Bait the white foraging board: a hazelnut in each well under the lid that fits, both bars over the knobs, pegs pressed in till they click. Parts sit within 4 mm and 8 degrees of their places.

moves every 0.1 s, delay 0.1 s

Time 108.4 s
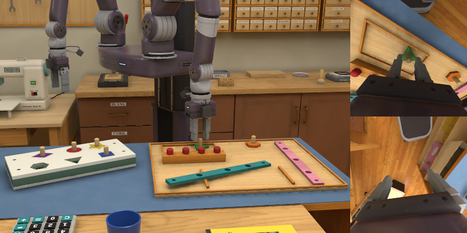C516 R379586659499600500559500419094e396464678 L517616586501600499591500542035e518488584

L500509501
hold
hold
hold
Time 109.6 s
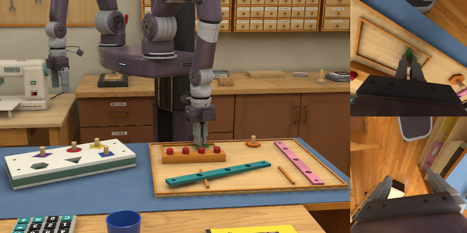C516 R379586659499600500559500419094e396464678 L517618585501600499591500542014e519492583

L496466497500502500500
L489467488500506500500
L478475474500511501500
L470484465501515501500
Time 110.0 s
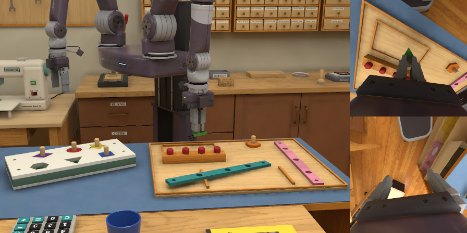C516 R379586659499600500559500419094e396464678 L513605581501600499593499537014e512479586

L466492463500516500500
L463497465500516500500
L460499467500516500500
L458500468499516501500
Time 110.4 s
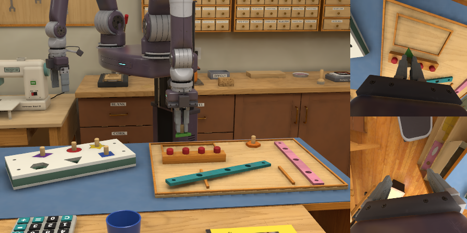C516 R379586659499600500559500419094e396464678 L498601565501600500599499514014e496476580

L457500470499516501500
L455499472499516501500
L454499475500516501500
L453499478500515501500
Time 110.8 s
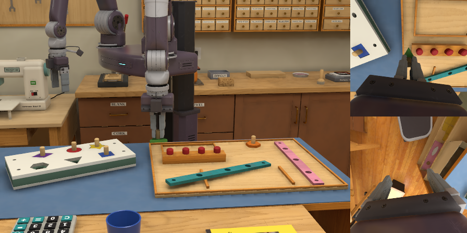C516 R379586659499600500559500419094e396464678 L482601553501600499600499493014e481477575

L451499480499515501500
L450499482499516501500
L450500485500516501500
L449500488500516501500
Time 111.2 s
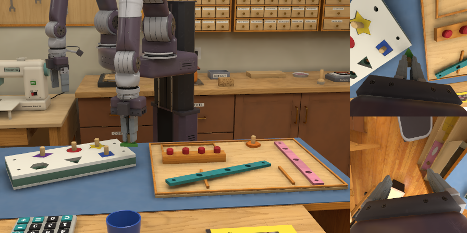C516 R379586659499600500559500419094e396464678 L458601543501600499595499467014e467480573

L449500490500516501500
L448500493500516501500
L447501495499516501500
L451505498499515501500
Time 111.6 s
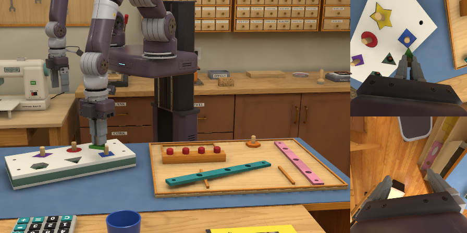C516 R379586659499600500559500419094e396464678 L436602539500600499584499446014e453485573

L457510500500513501500
L470514501500509501500
L486516500
L496513501
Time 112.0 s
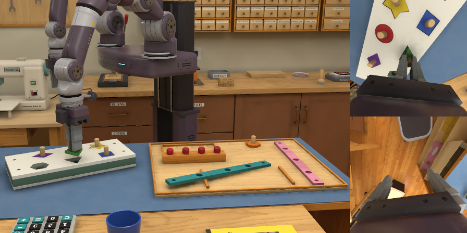C516 R379586659499600500559500419094e396464678 L420607538500600499574499433014e443492574

L500506501
hold
hold
hold
L500500502500501500500
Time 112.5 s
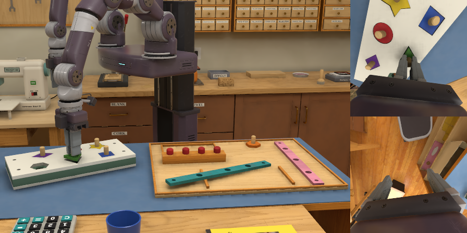C516 R379586659499600500559500419094e396464678 L419609538499600499574500433014e442495573

L501502502
L501504501
L500505501
L500506501
